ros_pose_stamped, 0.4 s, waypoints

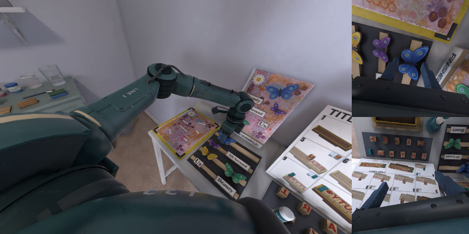R 398 -286 268, 0 0 -100, 0 100 0, 110. L 524 23 26, 0 0 -100, 97 -25 0, 52. Base. Camera 100 44 486, 62 39 -68, 53 -85 0
right_pose: {position: {x: 0.3976, y: -0.2858, z: 0.2685}, orientation: {x: 0.000, y: -1.000, z: 0.000, w: 0.000}}
right_gripper: {position: 0.1100}
left_pose: {position: {x: 0.5244, y: 0.0232, z: 0.0263}, orientation: {x: 0.791, y: 0.611, z: 0.001, w: 0.002}}
left_gripper: {position: 0.0518}
base: {forward: 0.0000, left: 0.0000, turn_left: 0.000}

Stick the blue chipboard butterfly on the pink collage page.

right_pose: {position: {x: 0.3975, y: -0.2858, z: 0.2688}, orientation: {x: 0.000, y: -1.000, z: 0.000, w: 0.000}}
left_pose: {position: {x: 0.5239, y: 0.0230, z: 0.0224}, orientation: {x: 0.791, y: 0.612, z: 0.000, w: 0.003}}
base: {forward: -0.0001, left: 0.0000, turn_left: 0.000}
